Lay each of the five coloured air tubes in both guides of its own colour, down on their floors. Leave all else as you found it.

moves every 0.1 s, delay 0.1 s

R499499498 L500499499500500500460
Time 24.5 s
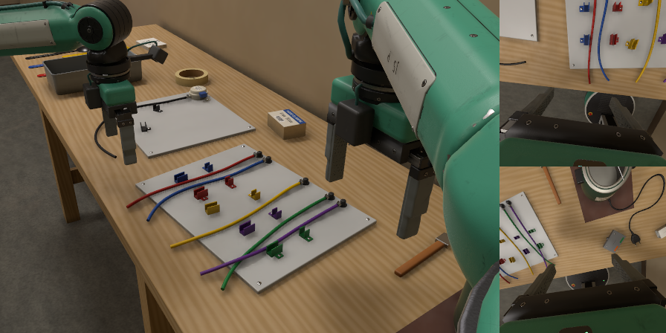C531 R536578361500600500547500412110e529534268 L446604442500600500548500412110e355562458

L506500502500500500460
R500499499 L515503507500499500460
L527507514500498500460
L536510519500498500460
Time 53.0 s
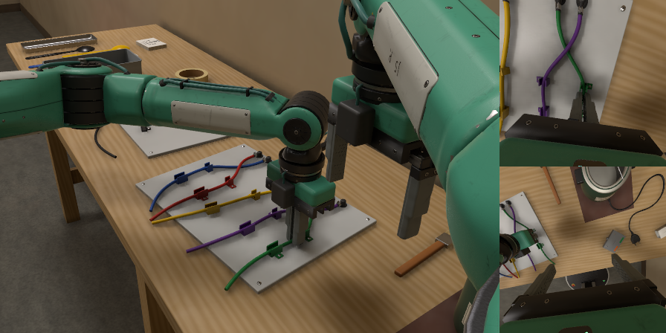C531 R536578360500600500547500412110e529534268 L523630411500600500561500421004e434577438

hold
hold
hold
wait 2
L499491501
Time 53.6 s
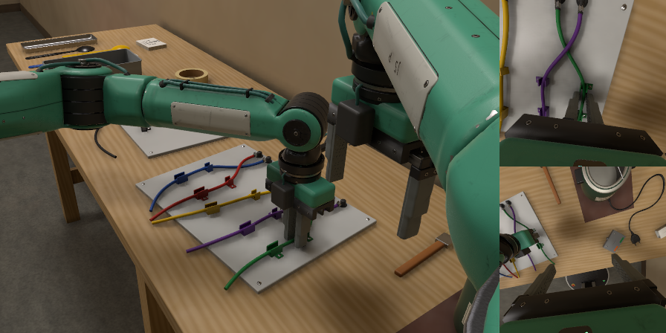C531 R536578360500600500547500412110e529534268 L523630411500600500561500421015e434578438

L497484504
L487483515
L478489526500500500485e477492517
L473496533e472496519
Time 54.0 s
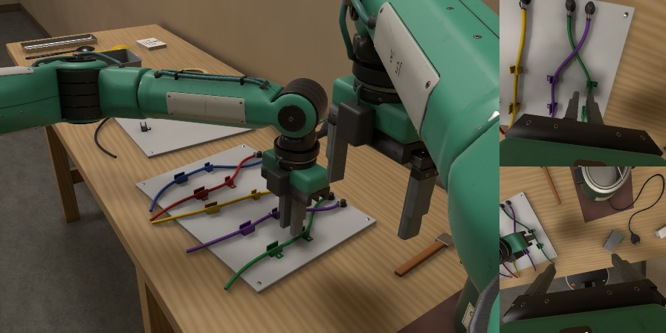C531 R536578360500600500547500412110e529534268 L519626415500600500561500421015e432576440

L475502531e475501515
L484509519e484505508
L493511508
L498508500
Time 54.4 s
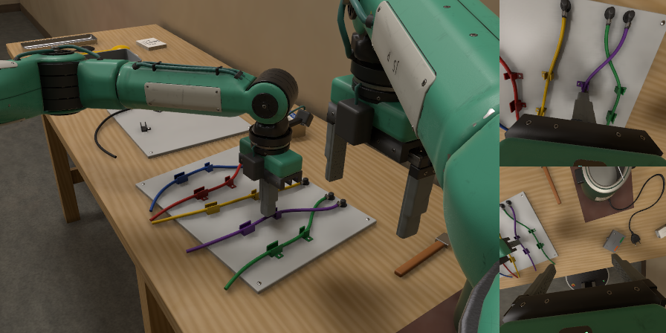C531 R536578361500600500547500412110e529534268 L511627426500600500561500421000e421575447

L499503499
hold
hold
L500492499500500500515
L498484499500500500540
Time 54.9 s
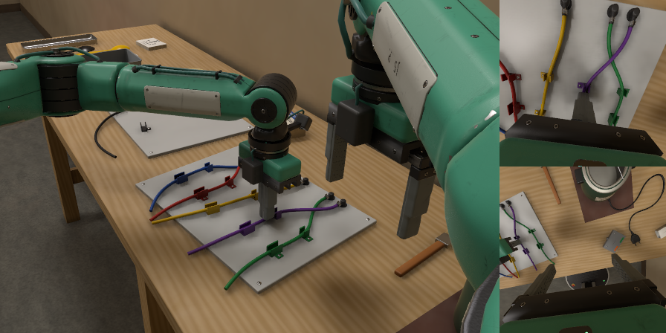C531 R536578360500600500547500412110e529534268 L511629426500600500561500421000e421576447

L492476501500500500540
L484473504500500500540
L479467507500500500540
L475464507500500500540
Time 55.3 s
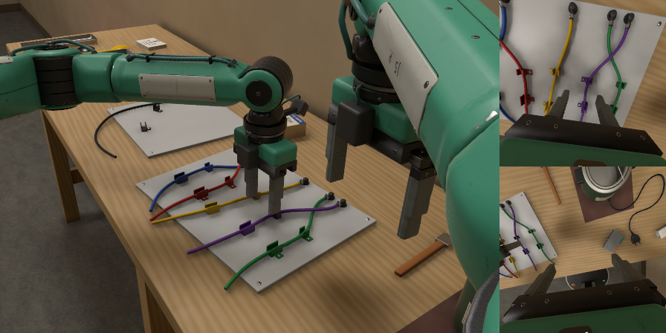C531 R536578361500600500547500412110e529534268 L508620427500600500561500421062e418573449

L473462508500500500528
L474463507e481483509
L478469506
L483476504
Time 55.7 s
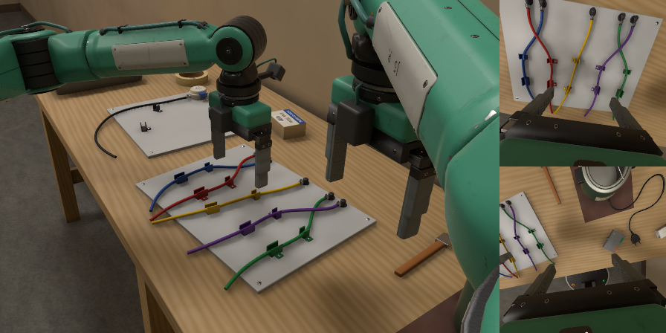C531 R536578361500600500547500412110e529534268 L498606430501600500561499421109e409567454

L490487502
hold
hold
L500499499
